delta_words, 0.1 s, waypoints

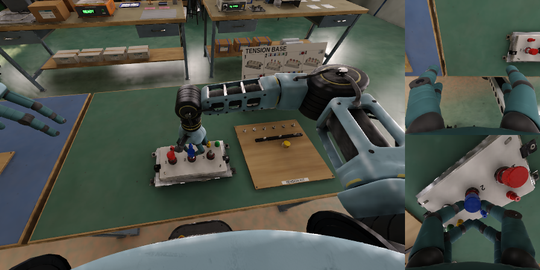R -32 473 279, 1 100 0, -91 0 42, 20, tips 18 -18 131, 19 19 131, -19 6 126, -19 -5 126. L -400 259 202, 0 100 0, 99 0 13, 112, tips 19 66 131, 19 -66 131, -19 -66 131, -19 66 131. Base. Camera 569, 0 82 58, 100 0 0

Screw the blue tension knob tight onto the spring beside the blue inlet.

R right 9 up 1 near 9 cw 36 close 14t501510497i500481494m500498500r500502500 L right 0 tipaway 0 B500499500
